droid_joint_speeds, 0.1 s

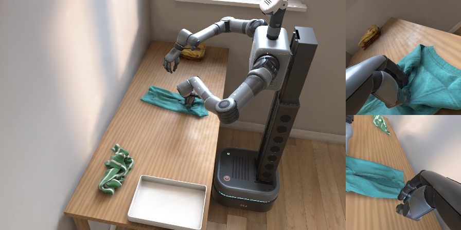R joints 51 58 -54 113 64 -58 19, 585 -84 133, -1 0 -100, 71 70 0, 9, tips 17 34 124, 25 59 125, 6 60 125, -14 60 121. L joints 43 66 -62 121 93 -51 -44, 442 101 22, 1 0 -100, 9 100 0, 13, tips 17 -33 122, 25 -62 124, 6 -63 124, -14 -60 121. Torso joints 685. Base. Camera 292 1527 1208, 13 -74 -66, -98 -18 1

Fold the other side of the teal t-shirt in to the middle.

[0.00, 0.00, 0.00, 0.00, 0.00, 0.00, 0.00, 0.91, 0.000, 0.000, 0.000, 0.000, 0.000, 0.000, 0.000, 0.000, 0.000, 0.000, 0.000, 0.000, 0.00, 0.00, 0.00, 0.00, 0.00, 0.00, 0.00, 1.00, 0.010, -0.083, -0.033, -0.005, 0.047, -0.017, 0.000, 0.027, -0.010, 0.000, 0.000, 0.000, 0.000, 0.000, 0.000, 0.00]
